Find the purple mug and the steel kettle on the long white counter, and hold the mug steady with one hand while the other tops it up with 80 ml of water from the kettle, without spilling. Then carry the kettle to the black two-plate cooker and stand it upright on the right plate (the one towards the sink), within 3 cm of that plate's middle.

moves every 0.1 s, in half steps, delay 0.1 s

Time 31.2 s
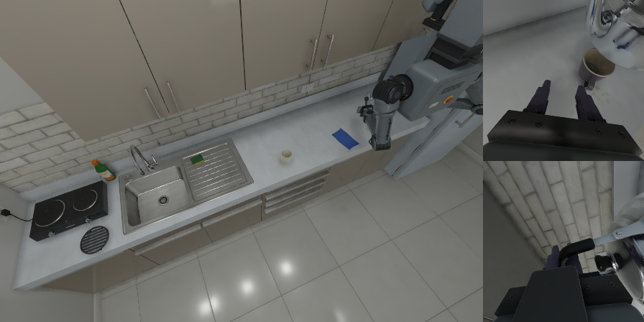C554 R761759613453494588484599498016e847741503 L723816588527568568593499464050e694764462

R429502496 L411464517498462501500e508498500
R435500497499500504500 L409466516496462501500e508498508
R441500497 L409466516496462501500e506500515
R450500497 L409466516498464501500e492506523
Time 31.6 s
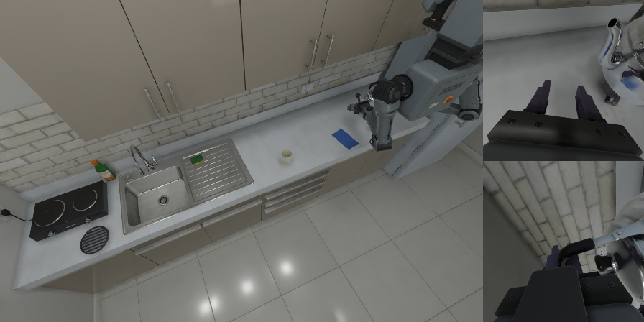C554 R744760612453493588482598498016e835751504 L702808591506570571600498493050e696764462

R458500497 L411468515499464502500e491508529
R468498498 L417470514497466503500e488508534
R485498500499498502500 L429472513498470501500e485508537
L437476511498474501500e491506536
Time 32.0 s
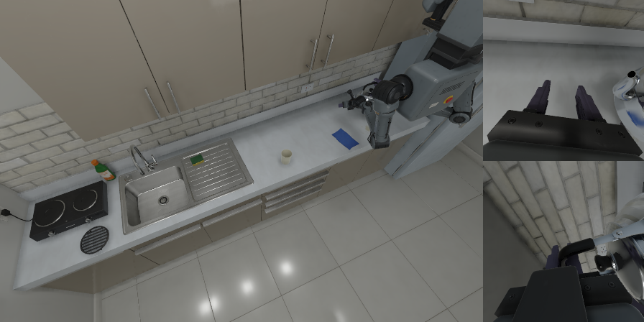C554 R735761611453493588482598498016e827756504 L683801594487571569598499520050e694765468

R502496501501500502500 L446480508498478501500e499504533
L460484506498484501500e501502527
R498498501 L480492503498492501500
R500498500499500502500
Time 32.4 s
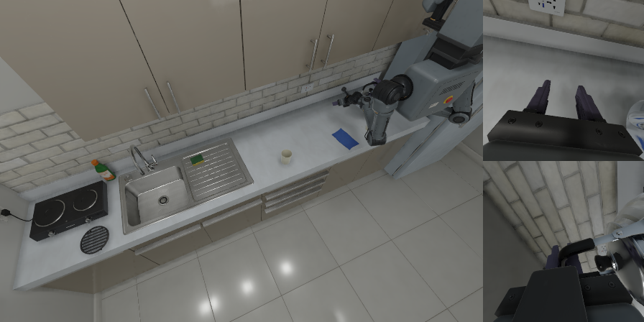C554 R734761611453492588481598498016e827756504 L671796595476572565593499536050e693766474

hold
hold
Le492502500
Le475504500
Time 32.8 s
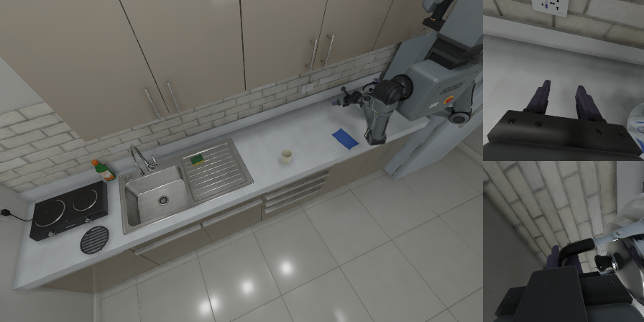C554 R734761611453493588481598498016e827756504 L670796595475572565593500537050e693766475

L499500502e471506501
Le486504502
hold
hold
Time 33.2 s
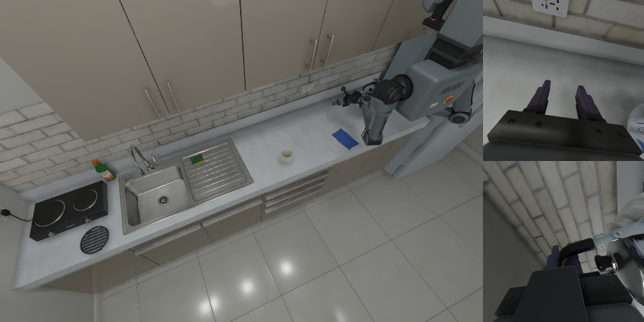C554 R734761611453493588481598498016e827756504 L670796595475572565593500537050e688767475

hold
hold
B500503501
B500508503
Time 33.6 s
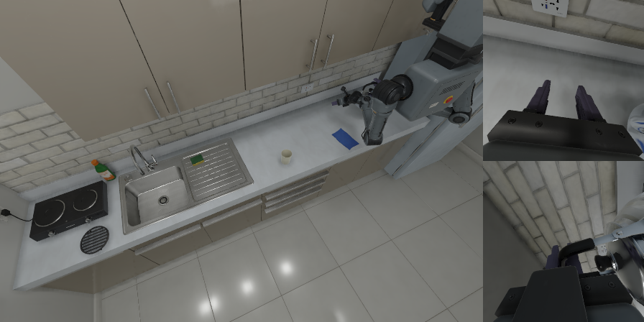C554 R734761611453493588481598498016e827756504 L670796595475572565593500537050e688767475

B501514504
B501519506
B501524507
B501528509
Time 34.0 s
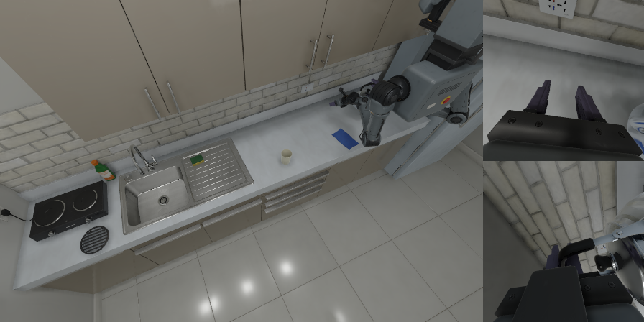C554 R728761609452493587481598498016e821756503 L664796593474572564593500538050e683767473

B501533511
B501538512
B501542513
B501546515
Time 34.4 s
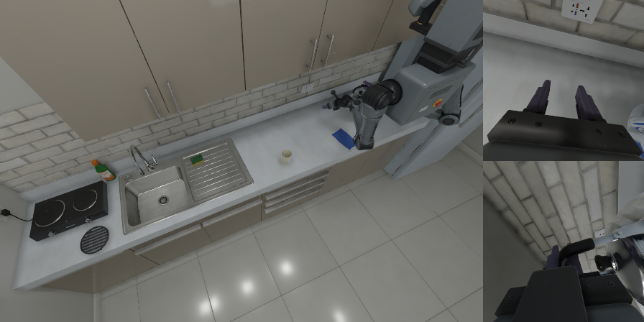C554 R710761604449493586481598497016e807756501 L647796585472572563591500541050e670767466

B501550516
B501554517
B502557518
B502560519
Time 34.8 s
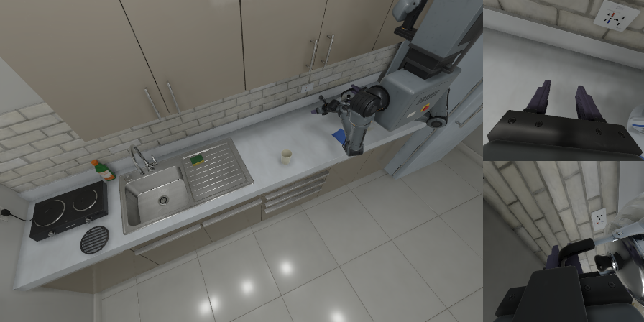C554 R684761595445493583481598496016e786756497 L621796573469572562589500545050e651767455

B501563520
B501565521
B501567522
B502569522
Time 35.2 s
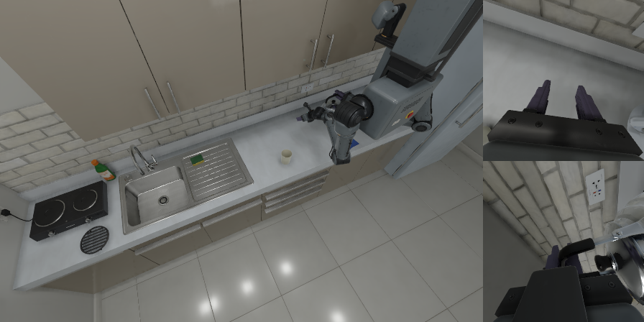C554 R652761581440493579481598495016e759756490 L590796556465572560586500551050e627767440

R498496501 B502570522
B501572523
B501572523
B501572523
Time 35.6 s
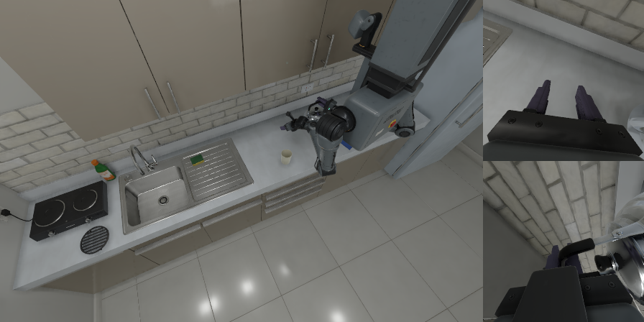C554 R616761564434492575482598494016e730757480 L557796534461572557582500557050e602767421

B501572523
B502572523
R500498500 L500500500501498502500 B502571523
B501570523
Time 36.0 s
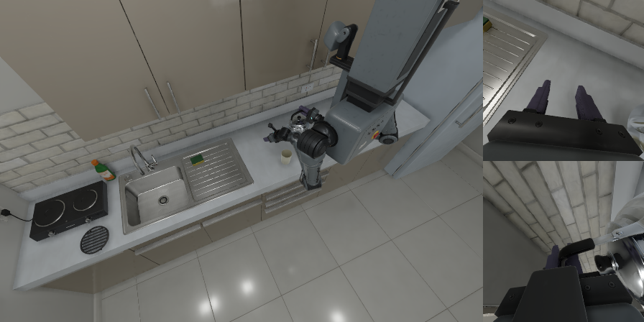C554 R581761543429493570482598492016e701757468 L524796509457572554578500562050e577767400

L502500499500500500500 B501568522
B502566521
B502563520
B501561519
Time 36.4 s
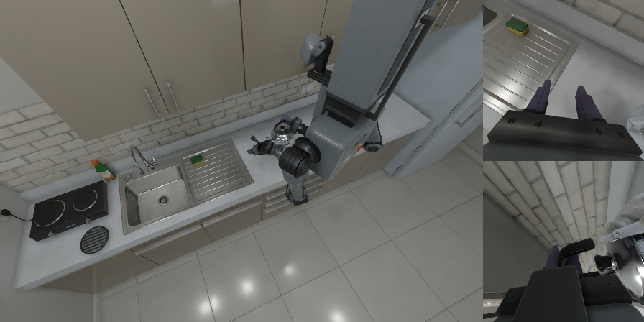C554 R549761521424493565483598491016e674757455 L495796483453572551573500568050e555767378

B501558518
B501555518
B501551517
L501500502 B502547515
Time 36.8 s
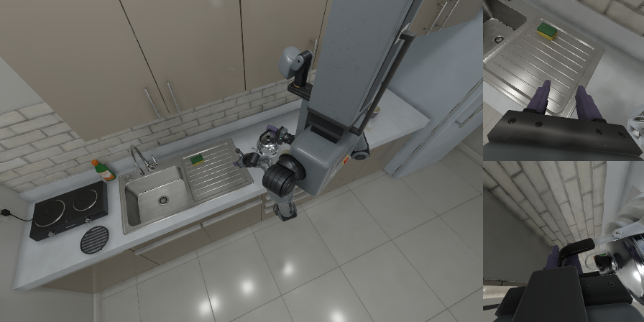C554 R523761501421493561483598490016e651757442 L471796460450572548569500572050e538767359

B502543514
B501539512
B501535511
B501530510
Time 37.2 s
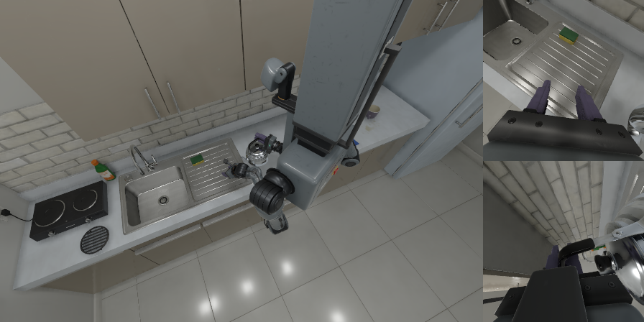C554 R504761485418492557483598489016e635757432 L454796442448572546566500575050e525767343

B501525508
B500520506
B500515505
B501510503
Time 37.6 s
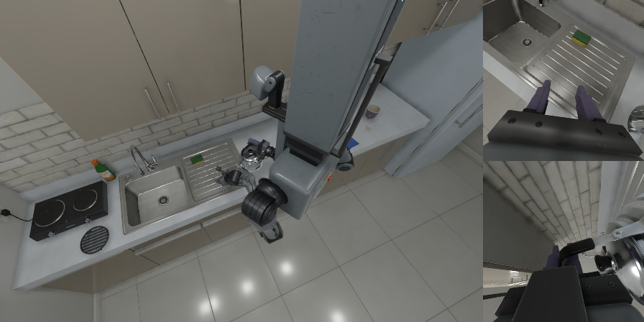C554 R494761475417492555484598489016e626757425 L445796431447572545564500577050e518767334

hold
B501502500
B502504500
B504508500
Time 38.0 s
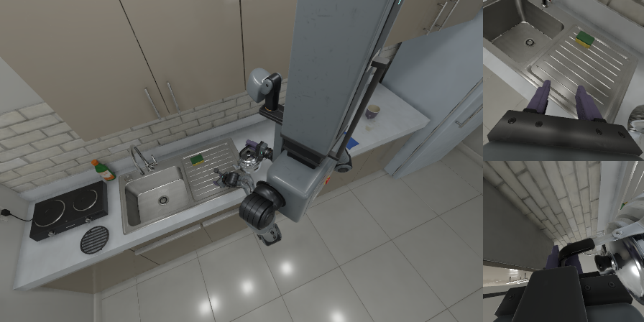C554 R491761473416492554484598489016e624757423 L443796428446572544564500577050e516767332

B507512500
B509516500
B511520500
B514524500
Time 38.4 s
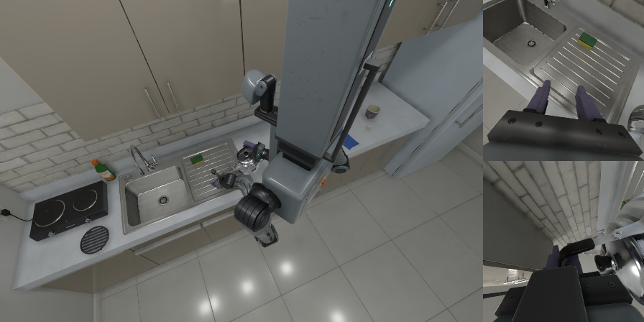C554 R486761471416493554484598489016e618756421 L437796426446572544564500577050e511767330

B516527500
B517530500
B519534500
B521537500
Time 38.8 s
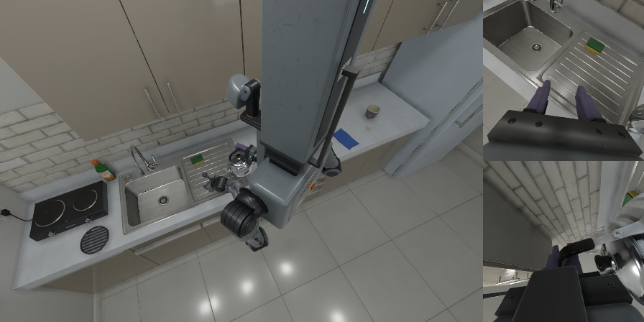C554 R473761466416492554484598489016e606756417 L425796421446572544564500577050e498767325

B523540499
B525543499
B526545500
B527548500
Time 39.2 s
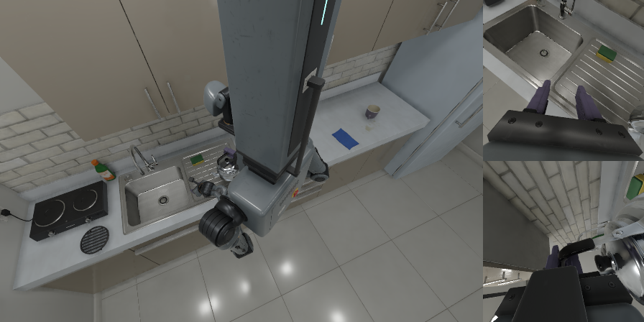C554 R454761459417493555484598489016e586756409 L406796414446572544564500577050e479767318

B529551500
B531553499
B532555499
B532556500
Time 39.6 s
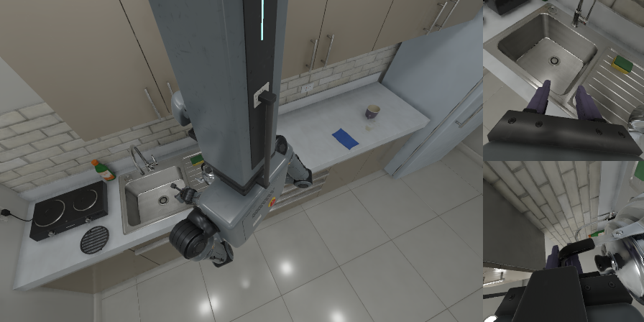C554 R430761450417493555484598489016e562756400 L381796405446572544564500577050e455767309

B533558500
B534560500
B535561499
B536562499
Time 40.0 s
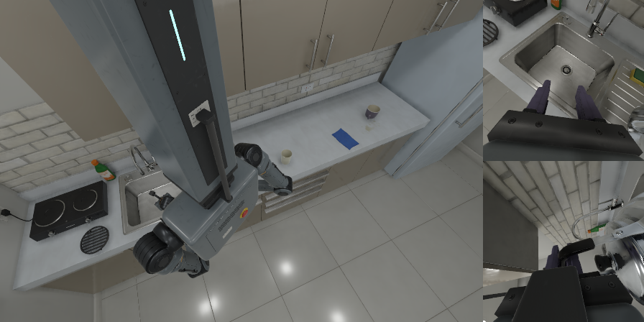C554 R402761439417493555484598489016e534756389 L353796395446572545564500577050e427767298

B536563499
B536563500
B536563500
B537564500
